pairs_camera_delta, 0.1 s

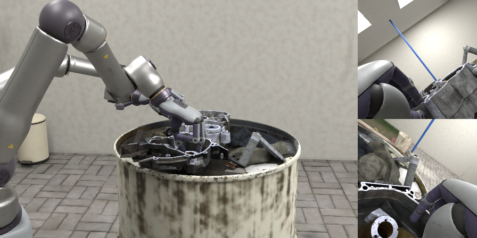R 32 81 1319, 7 96 26, 96 0 -26, 8, tips 17 30 137, 24 72 138, 6 37 99, -11 30 88. L -3 -9 1645, 70 72 -1, -65 64 41, 4, tips 15 -43 136, 23 -61 138, 6 -65 138, -13 -70 133. Camera 1376, -1 -96 -27

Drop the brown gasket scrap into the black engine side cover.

R: position x=+0 y=-6 z=-2 grip=+1 thumb thumb_x=+0 thumb_y=+0 thumb_z=+0 index index_x=+0 index_y=+0 index_z=+0 middle middle_x=+0 middle_y=+0 middle_z=+0 ring ring_x=+0 ring_y=+0 ring_z=+0 | L: position x=+1 y=+2 z=+0 rotation rx=-0.8 ry=-0.1 rz=-0.4 grip=-4 thumb thumb_x=+3 thumb_y=-7 thumb_z=-2 index index_x=+0 index_y=+5 index_z=-2 middle middle_x=+0 middle_y=+4 middle_z=-2 ring ring_x=+0 ring_y=+1 ring_z=+0
